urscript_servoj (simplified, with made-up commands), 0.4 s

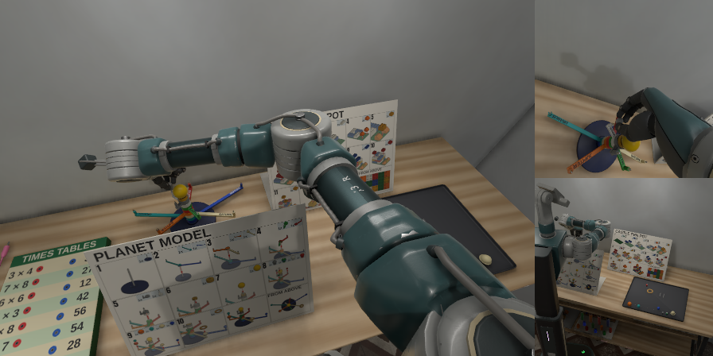R joints 77 12 -93 78 41 -87 98, 629 34 168, 0 -1 -100, 89 -45 0, 6, tips 16 37 125, 24 59 125, 6 57 125, -10 41 60, -21 40 55. Torso joints 751. Base. Head -24 50. Camera 125 -33 708, 59 -26 -77, -41 -91 0
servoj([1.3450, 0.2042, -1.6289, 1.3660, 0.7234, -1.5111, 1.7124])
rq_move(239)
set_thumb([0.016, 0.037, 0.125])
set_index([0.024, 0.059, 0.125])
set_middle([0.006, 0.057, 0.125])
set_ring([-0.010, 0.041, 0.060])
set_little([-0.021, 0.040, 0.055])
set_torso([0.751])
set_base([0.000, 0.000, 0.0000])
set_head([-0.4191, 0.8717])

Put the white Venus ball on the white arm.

servoj([1.3275, 0.2087, -1.6222, 1.3626, 0.7236, -1.4890, 1.7171])
rq_move(255)
set_thumb([0.016, 0.041, 0.124])
set_index([0.023, 0.057, 0.125])
set_middle([0.006, 0.056, 0.125])
set_ring([-0.010, 0.042, 0.060])
set_base([0.000, 0.000, 0.0001])
